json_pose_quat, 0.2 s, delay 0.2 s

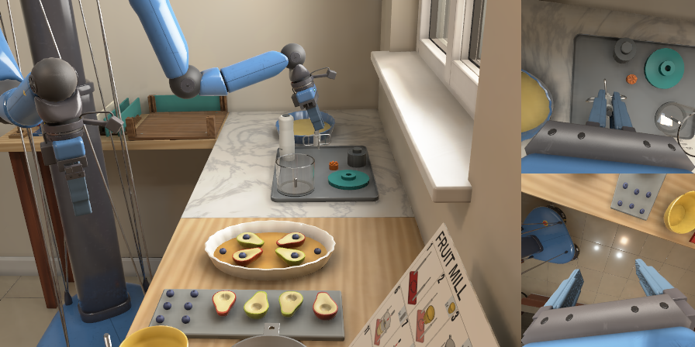R 610 -99 233, 2 1 -100, 100 -9 2, 94. L 237 673 121, 20 26 -94, 79 -61 -1, 13. Base. Camera 1608 -216 671, -82 41 -40, 46 88 -5
{"right": {"position": [0.610, -0.099, 0.233], "rotation": [0.001, 0.739, 0.674, 0.011], "gripper": 0.094}, "left": {"position": [0.237, 0.673, 0.121], "rotation": [0.076, -0.885, -0.433, -0.150], "gripper": 0.013}, "base": [0.000, 0.000, 0.000]}

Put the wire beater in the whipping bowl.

{"left": {"position": [0.297, 0.602, 0.172], "rotation": [0.055, -0.933, -0.318, -0.158], "gripper": 0.000}}
